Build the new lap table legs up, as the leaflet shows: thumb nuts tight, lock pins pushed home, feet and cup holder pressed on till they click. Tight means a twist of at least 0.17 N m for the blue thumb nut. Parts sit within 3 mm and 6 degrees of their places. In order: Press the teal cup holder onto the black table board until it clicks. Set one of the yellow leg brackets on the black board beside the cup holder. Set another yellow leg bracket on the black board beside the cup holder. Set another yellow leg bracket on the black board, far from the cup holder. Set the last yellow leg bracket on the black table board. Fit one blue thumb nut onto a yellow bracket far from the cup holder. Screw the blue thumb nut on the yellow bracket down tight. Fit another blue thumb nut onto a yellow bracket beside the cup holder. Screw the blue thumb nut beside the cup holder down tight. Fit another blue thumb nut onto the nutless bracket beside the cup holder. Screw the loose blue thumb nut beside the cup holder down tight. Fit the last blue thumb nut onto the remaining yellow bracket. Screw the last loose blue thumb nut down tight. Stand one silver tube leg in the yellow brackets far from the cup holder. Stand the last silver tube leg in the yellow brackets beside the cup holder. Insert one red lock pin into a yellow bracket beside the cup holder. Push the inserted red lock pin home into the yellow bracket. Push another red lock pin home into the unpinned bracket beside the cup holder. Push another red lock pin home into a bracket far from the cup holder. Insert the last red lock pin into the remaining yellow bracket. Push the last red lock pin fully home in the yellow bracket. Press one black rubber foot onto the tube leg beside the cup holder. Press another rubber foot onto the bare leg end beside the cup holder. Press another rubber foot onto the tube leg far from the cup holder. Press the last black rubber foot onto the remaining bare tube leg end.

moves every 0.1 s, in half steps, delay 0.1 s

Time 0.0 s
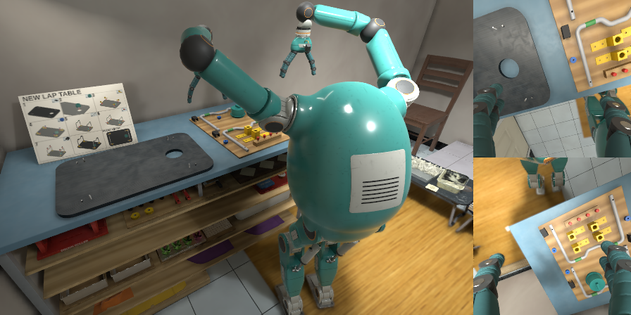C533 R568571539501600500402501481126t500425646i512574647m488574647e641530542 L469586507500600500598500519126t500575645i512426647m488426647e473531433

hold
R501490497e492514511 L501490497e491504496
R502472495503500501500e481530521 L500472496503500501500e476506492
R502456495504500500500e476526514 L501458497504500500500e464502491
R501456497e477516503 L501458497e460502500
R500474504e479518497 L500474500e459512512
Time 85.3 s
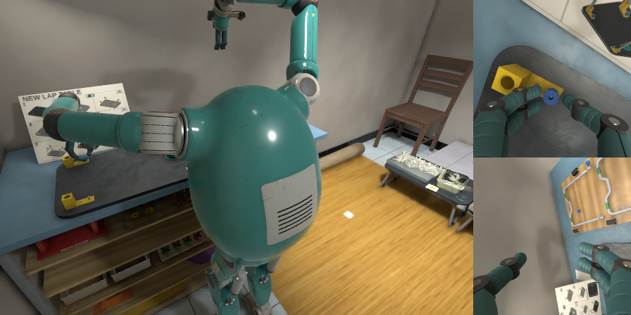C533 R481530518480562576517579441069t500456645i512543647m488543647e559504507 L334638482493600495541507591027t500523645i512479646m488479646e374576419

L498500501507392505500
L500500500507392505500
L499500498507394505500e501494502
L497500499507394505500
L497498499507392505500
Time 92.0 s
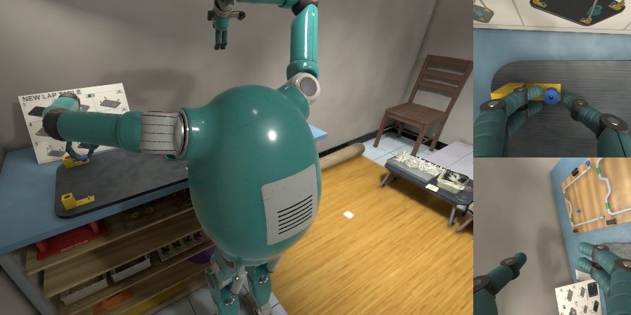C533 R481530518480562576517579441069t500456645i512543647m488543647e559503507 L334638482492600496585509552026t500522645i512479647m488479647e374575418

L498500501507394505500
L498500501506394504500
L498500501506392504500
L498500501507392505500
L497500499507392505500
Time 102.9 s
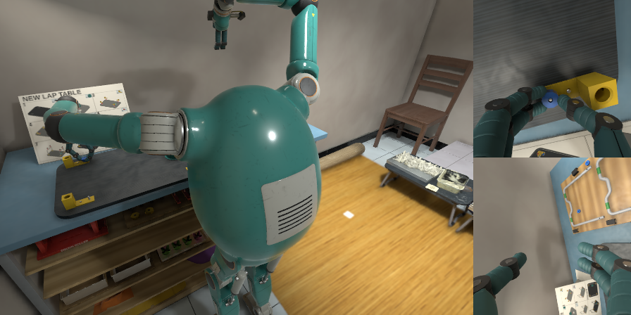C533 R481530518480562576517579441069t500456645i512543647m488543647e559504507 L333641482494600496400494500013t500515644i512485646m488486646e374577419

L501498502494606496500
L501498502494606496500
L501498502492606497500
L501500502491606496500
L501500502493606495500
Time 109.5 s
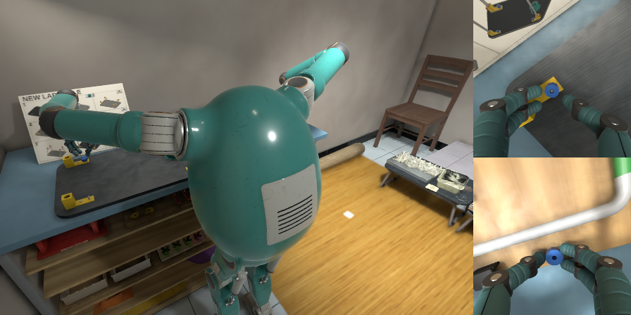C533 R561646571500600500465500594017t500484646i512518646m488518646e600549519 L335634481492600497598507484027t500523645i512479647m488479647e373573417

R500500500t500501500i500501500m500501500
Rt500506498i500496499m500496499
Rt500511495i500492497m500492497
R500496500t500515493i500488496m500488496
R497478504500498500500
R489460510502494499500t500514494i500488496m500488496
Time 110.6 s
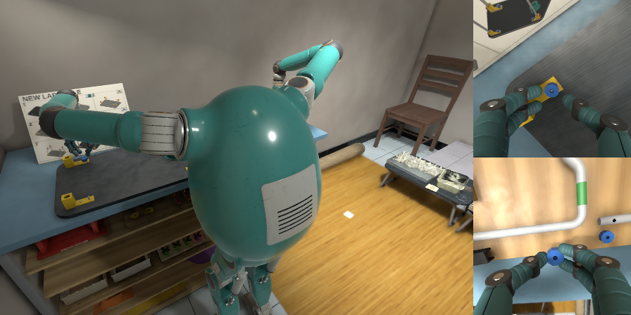C533 R548630582500600500441500580013t500487645i512516646m488516646e589546526 L335634481492600497599507484027t500523645i512479647m488479647e373573417

R395472478500436500500
R399486445502432499500e465484511
R407494425502430499500e473480504
R413498418500428500500
R414500417500426500500
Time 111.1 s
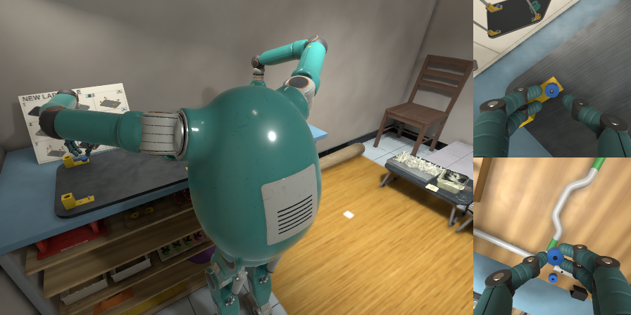C533 R524625574500600500407500536013t500487645i512516646m488516646e580543529 L335634481492600497599507484027t500523645i512479647m488479647e373573417

R414500417500424500500
R415500419498424501500e454494511
R415500419498424501500e445492511
R416500421501422502500e440492510
R418502420500422500500e434496511
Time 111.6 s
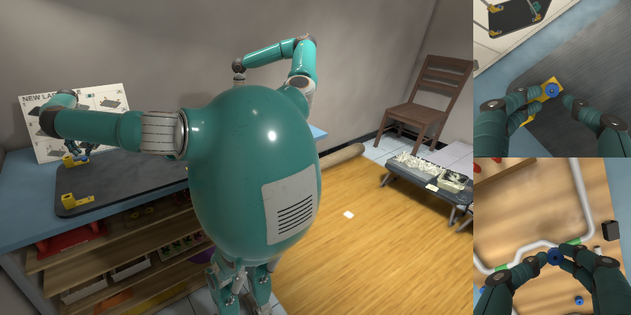C533 R498625549500600500409501458013t500487645i512516646m488516646e565541533 L335634481492600497599507484027t500523645i512479647m488479647e373573417

R417498423498424501500e430498508
R419500422498422501500e422502505
R416496421501422502500e420500500
R415500419500422500500e414506498
R416502421500424500500e411510493
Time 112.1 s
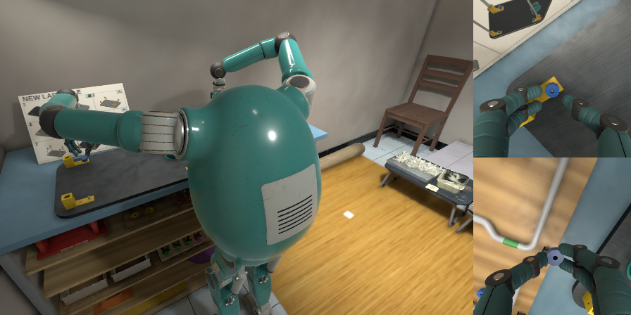C533 R475625527500600500462501408013t500487645i512516646m488516646e543542534 L335634481492600497599507484027t500523645i512479647m488479647e373573417

R415500419498422501500e408508485
R414498417498424501500e407510479
R413500416501424502500e403516472
R412500417501426502500e404516465
R417502414500430500500e407518457
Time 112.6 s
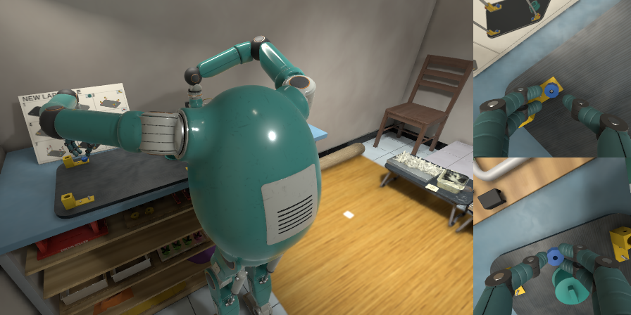C533 R451625505500600500534500406013t500487645i512516646m488516646e516545527 L335634481492600497599507484027t500523645i512479647m488479647e373573417

R426506409498432501500e414520453
R457510401499436503500
R495526395501440502500
R534532403501446502500
R557534418500454500500e490504494
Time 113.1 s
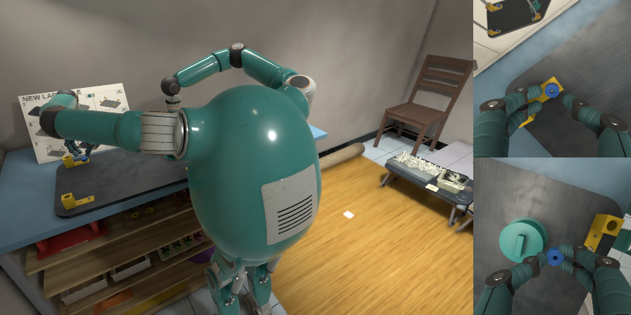C533 R439628481500600500579500439013t500487645i512516646m488516646e501549518 L335635481492600497599507484027t500523645i512479647m488479647e373573417

R553534440498466501500e494504496
R537532462498480501500
R520520481500490500500
hold
R500500500
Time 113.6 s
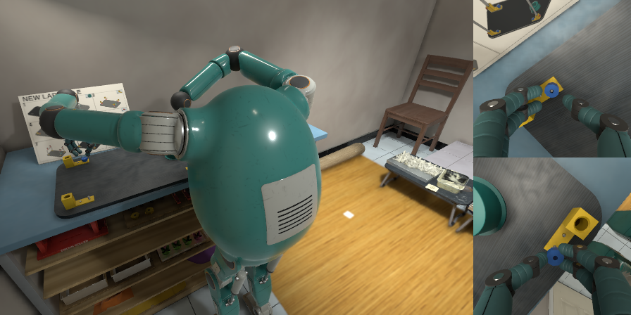C533 R450636466500600500593500463013t500487645i512516646m488516646e499551517 L335634481492600497599507484027t500523645i512479647m488479647e373573417

hold
R500502500
R496512497500502496500
R496524496500502491500t500513495i500488495
R496526496499502494500
R497522499
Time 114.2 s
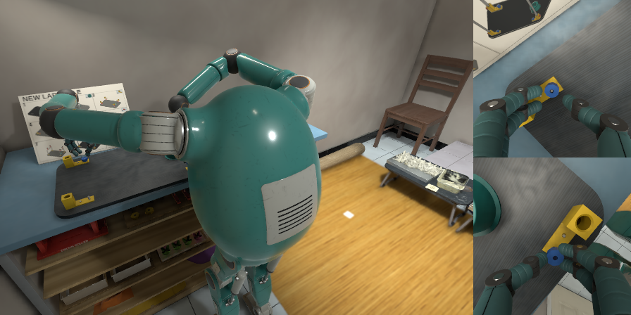C533 R449640465504600500592496462013t500486645i512516646m488516646e496554516 L335635481492600497599507484027t500523645i512479647m488479647e373573417

R500518500499500498500
R500516500502508499500
R500508500504544498500e495496494
R501502502504582498500e497486495
R503502501506602499500
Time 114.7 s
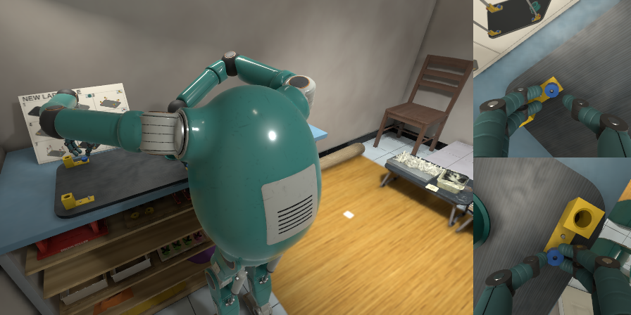C533 R450643466505600500576496435012t500487645i512516646m488516646e495554515 L335634481492600497599507484027t500523645i512479647m488479647e373573417

R504500500508606498500
R504500498510606497500e489482483
R503500496512604496500
R503500496511604499500
R503500496508604503500e495482489
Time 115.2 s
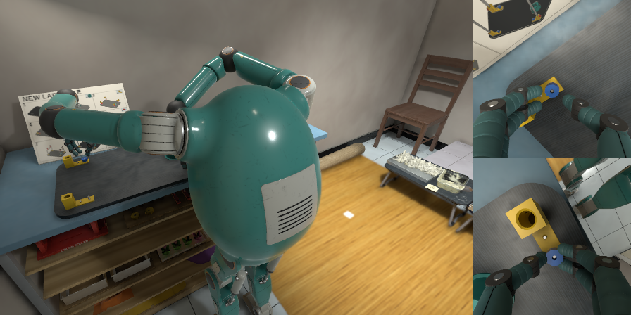C533 R450643466508600504487505401013t500486646i512515646m488515646e493550511 L335634481492600497599507484027t500523645i512479647m488479647e373573417

R503500496506604504500
R502500495506604504500e496478488
R500500496506604504500i500491497
R500500496506604504500e497478486
R500500496506604504500
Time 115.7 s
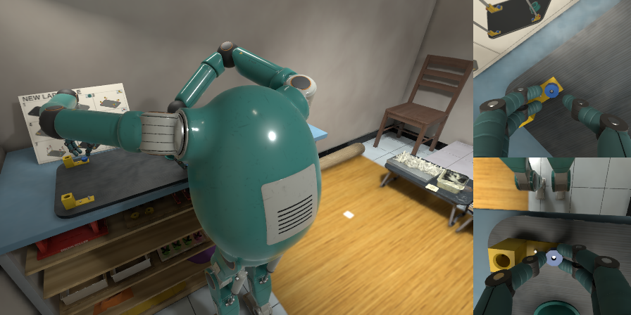C533 R451643465507600503410508456013t500485646i512515645m488515646e492544508 L335634481492600497599507484027t500523645i512479647m488479647e373573417

R500500496506606504500e495476480
R499500494506604504500
R499500494506604504500e493474477
R499500494506604504500
R497500495506604504500e492474470
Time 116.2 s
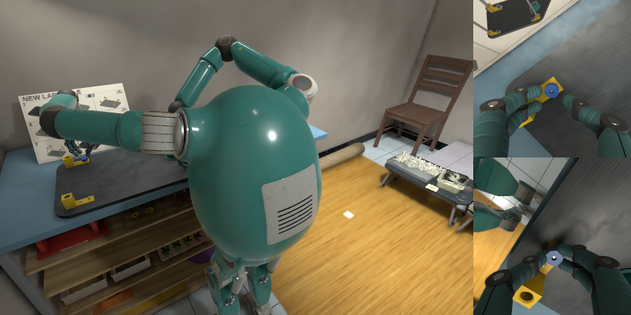C533 R451643465506600503414504552013t500486646i512515645m488515646e491538503 L335635481492600497599507484027t500523645i512479647m488479647e373573417

R497500495506604504500
R497500495506604504500e491472464
R497502495506604504500
R496502497506604504500
R498500496506604504500e492472457
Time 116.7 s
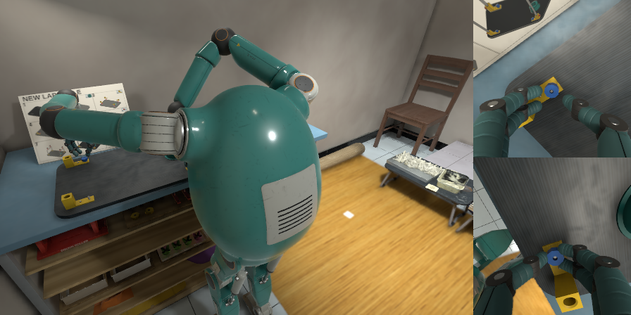C533 R451643464506600504486497599012t500487645i512516646m488516646e489532496 L335635481492600497599507484027t500523645i512479647m488479647e373573417

R498500496506596504500
R498502496505560502500
R501500497502522499500i500488496m500487495
R501500497
hold
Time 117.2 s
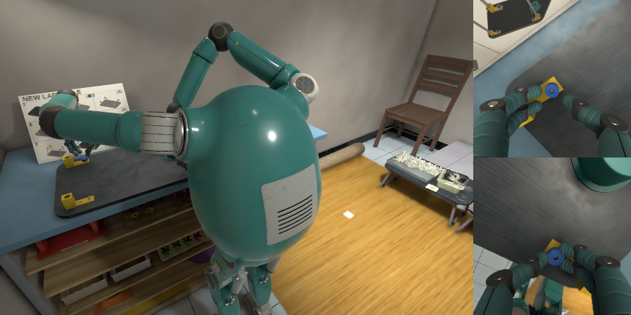C533 R450643465506600505542493591012t500487645i512517646m488516647e487527488 L335634481492600497599507484027t500523645i512479647m488479647e373573417

Rt500509496i500491497m500490496
R503498501t500503499i500497499m500497499
R504496503t500499500i500501500m500501500
R502494504500494500500t500498500i500502500m500502500
R501494502500482500500t500498500i500504500m500504500
R503492501496446497500t500497499i500505500m500505500
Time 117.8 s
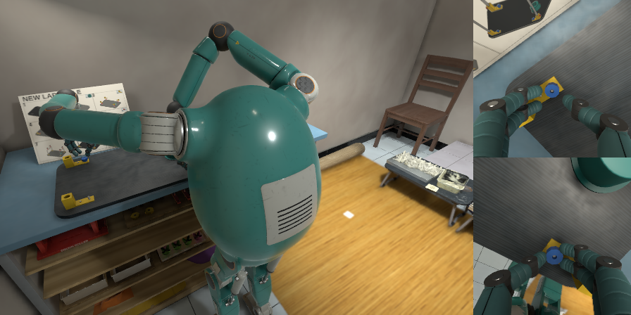C533 R450643465506600505538493592017t500484646i512518646m488518647e488527488 L335634481492600497599507484027t500523645i512479647m488479647e373573417

R503492501494410496500t500493499m500505500e511518539
R502492504492394497500i500501500m500502500e512520541
R502492504492392497500t500496500e512524541
R503498501494392496500m500499500e509530540
R501498502494392496500
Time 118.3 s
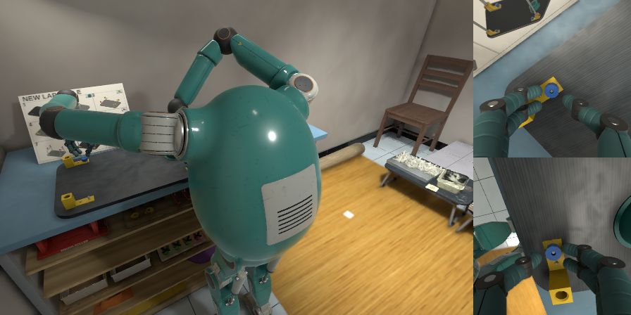C533 R451640465506600504445500583028t500477645i512521646m488522647e491533500 L335634481492600497598507484027t500523645i512479647m488479647e373573417

R502500504493392495500e507530532
R500500504492390497500
R501500502492390497500e507526523
R501500502494390496500
R499500503494392496500
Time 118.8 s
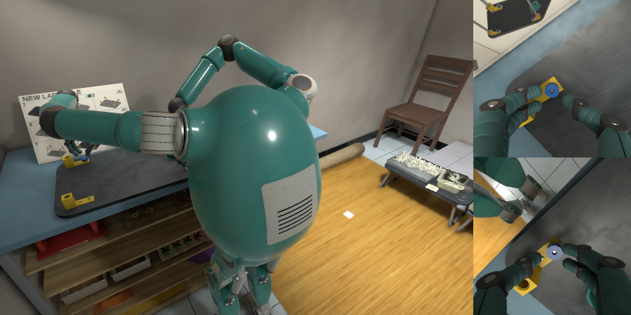C533 R451640466506600503400506495027t500477645i512521646m488522647e493541508 L335634481492600497599507484027t500523645i512479647m488479647e373573417

R501504502493392495500e502526517
R499500503494392496500
R498498501492390497500
R498500501494390496500e503520510
R498502501494390496500
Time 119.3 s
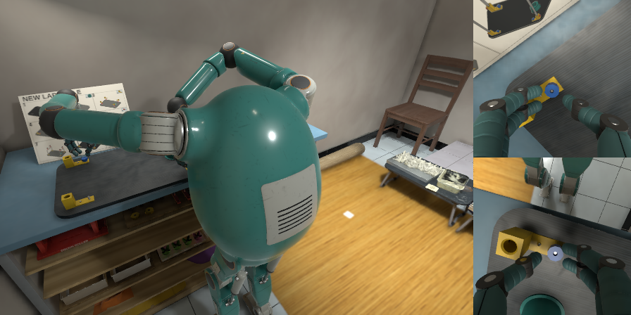C533 R451640466507600503453506412027t500477645i512521646m488522647e494548512 L335634481492600497599507484027t500523645i512479647m488479647e373573417

R498500501494392496500e498516505
R498500501493392495500
R498500501493390495500e500516504
R497500499492390497500
R497500499492392497500e499512503
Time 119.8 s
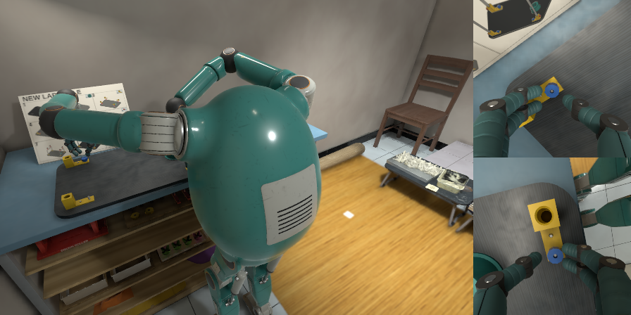C533 R450640466508600504552499415027t500477645i512521646m488522647e494552513 L334634481492600497599507484027t500523645i512479647m488479647e373573417

R499504498494392496500
R499504498494390496500
R499508498494390496500e498516501
R501512497494390496500e498514501
R501512497494398496500e498514501
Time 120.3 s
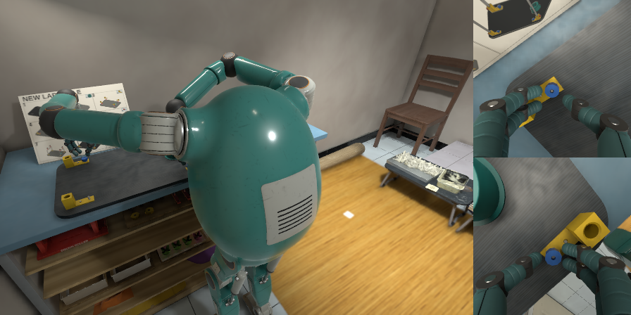C533 R450642465507600505600493501026t500477645i512520646m488522647e494557514 L335634481492600497599507484027t500523645i512479647m488479647e373573417

R502508499496438497500i500502500e501510502
R502504504497478499500i500503501e501502502
R502502504i500504501
Ri500505501
Rt500503500i500499501m500496500
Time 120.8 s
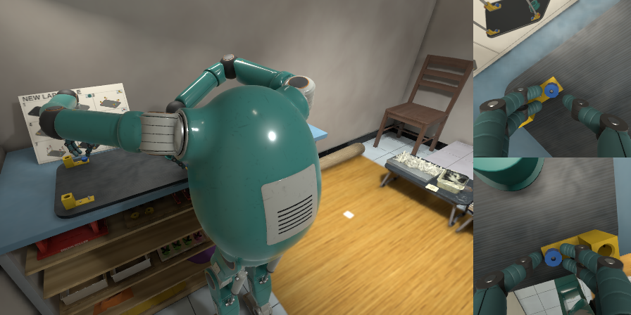C533 R450643465507600505595492529026t500477645i512519646m488522647e493558514 L335635481492600497599507484027t500523645i512479647m488479647e373573417

R502500504500504500500t500504500i500497501m500495500
R502500504500508500500m500495500
R501500502501510502500t500504500i500496500m500495500
R500500500501518502500t500504500m500499500
R500500500504554503500t500503499i500497499m500497499
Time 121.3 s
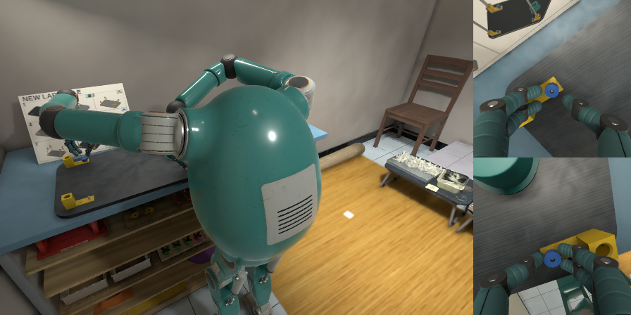C533 R450643465507600505597492521017t500481646i512515647m488517647e494558515 L335634481492600497599507484027t500523645i512479647m488479647e373573417

R501502502506592504500t500506498i500496498m500495498
R502500504508610503500m500494498e497488495
R499500503508614503500t500506497i500496498m500494497
R499500503508614503500t500508497i500496499m500492498
R501500502507614505500t500509496i500495498m500490496e501486497
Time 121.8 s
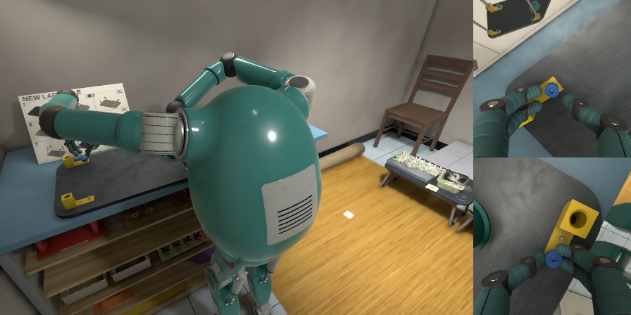C533 R450643466509600505572497431014t500484645i512513645m488517646e493556514 L335634481492600497599507484027t500523645i512479647m488479647e373573417

R501500502507614505500t500509496i500494498m500489496
R499498503506612504500t500510495i500492497m500488495e502482495
R499498503508614503500t500511495m500487495
R499500503509614504500
R500500500509614504500m500488496e499480494
